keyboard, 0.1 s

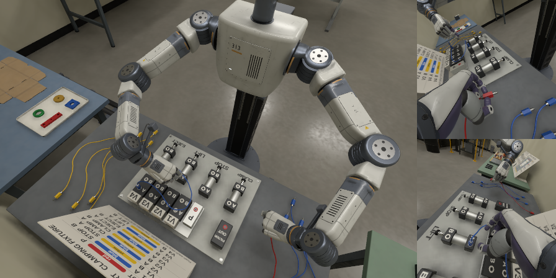R -107 758 370, 19 94 28, 82 0 -57, 21, tips 15 22 124, 15 71 125, 7 43 74, -10 40 66, -21 39 60. L 260 802 198, 16 96 21, 84 -2 -54, 2, tips 18 -33 107, 18 -57 108, 6 -44 63, -10 -41 57, -22 -42 51. Base. Camera 897, 3 82 57, 100 -3 0

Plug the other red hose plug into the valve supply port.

R> d2 r2 s1 e2 L> r19 s13 k3 j2 x2
